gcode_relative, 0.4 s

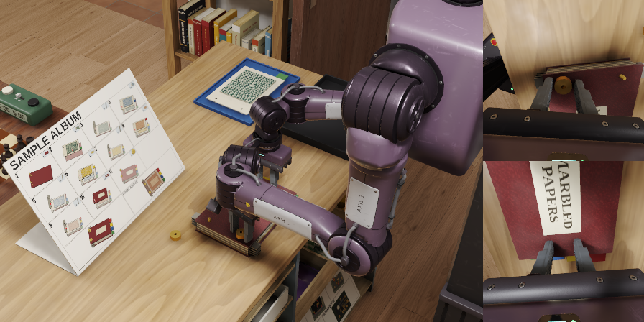R 432 -31 50, 0 0 -100, 100 0 0, 30. L 386 144 56, 1 0 -100, 98 -20 1, 33. Base. Camera -226 1040 1204, 43 -63 -65, -83 -56 0

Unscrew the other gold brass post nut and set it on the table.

T1 G91 G1 X0.0 Y0.0 Z0.0 A0.0 B0.0 C0.0 S30.2
T2 G91 G1 X-0.2 Y0.0 Z-0.3 A0.3 B0.1 C-47.5 S32.8
